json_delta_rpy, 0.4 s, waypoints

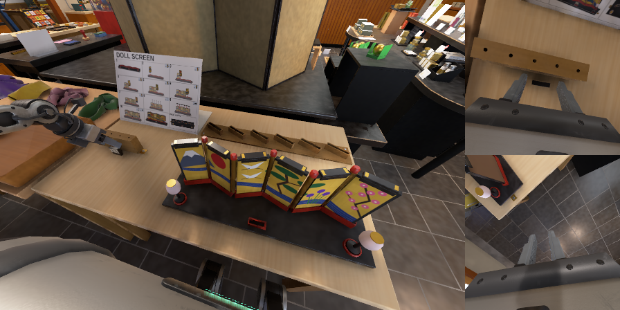R 390 -430 262, 0 0 -100, 91 -42 0, 24. L 395 580 62, 44 0 -90, 0 -100 0, 61. Base. Head 16 48. Camera 116 22 463, 64 18 -74, 28 -96 0

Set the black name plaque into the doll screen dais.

{"right": {"position": {"x": 0.1, "y": 0.1, "z": 0.0}, "grip": 0.23}, "left": {"position": {"x": -1.0, "y": -0.3, "z": -33.4}, "rotation": {"roll": 0.3, "pitch": 0.1, "yaw": 1.5}}}
